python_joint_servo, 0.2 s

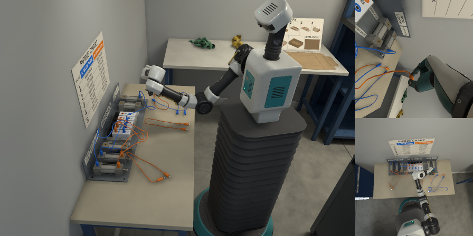R joints 33 2 91 -60 -100 -8, 453 -408 1085, -47 -64 -60, 80 -59 0, 2, tips 16 34 124, 16 58 125, 7 45 63, -11 43 56, -22 42 51. Torso joints 399. Base. Camera 607 956 1864, -17 -77 -61, -98 20 2
arm.servo_j([0.576, 0.042, 1.591, -1.047, -1.746, -0.143])
arm.gripper.move(0.002)
arm.move_thumb(0.016, 0.034, 0.124)
arm.move_index(0.016, 0.058, 0.125)
arm.move_middle(0.007, 0.045, 0.063)
arm.move_ring(-0.011, 0.043, 0.056)
arm.move_little(-0.022, 0.042, 0.051)
torso.move(0.399)
base.move(0.000, 0.000, 0.000)

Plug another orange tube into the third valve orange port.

arm.servo_j([0.605, -0.098, 1.635, -1.124, -1.717, -0.235])
arm.gripper.move(0.000)
arm.move_thumb(0.018, 0.048, 0.119)
arm.move_index(0.018, 0.044, 0.120)
arm.move_ring(-0.011, 0.043, 0.055)
